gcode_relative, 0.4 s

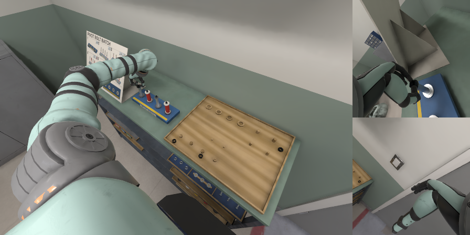R 405 -351 507, 0 0 -100, 100 0 0, 81, tips 13 -10 103, 18 89 104, 3 90 105. L 427 637 89, 0 0 -100, 42 -91 0, 6, tips 15 -25 90, 15 -51 91, 6 -36 62. Base. Head 40 47. Camera 98 52 583, 45 44 -77, 64 -76 -6

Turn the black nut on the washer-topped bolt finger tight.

T1 G91 G1 X0.1 Y-0.3 Z-0.1
T2 G91 G1 X0.8 Y0.9 Z0.3 A-0.1 B0.1 C-17.8 S0.0
T2 M100 (thumb) 1.3 -9.0 -3.8
T2 M100 (index) 1.1 7.1 -4.0
T2 M100 (middle) 0.0 -0.1 -3.5
